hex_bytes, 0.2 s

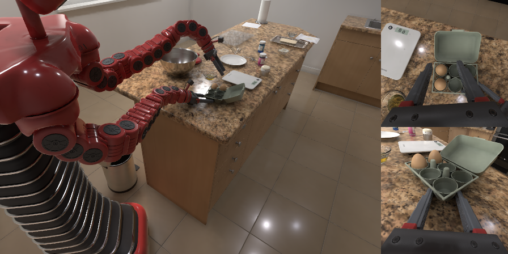R 126 676 1062, 85 34 41, 44 0 -90, 47. L 197 539 1134, 59 79 -18, -23 -5 -97, 52. Camera 1602, 2 64 77, 100 -3 0

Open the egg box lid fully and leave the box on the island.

7FF7FA7FE80180080041C7F47EE7F38008007FF593
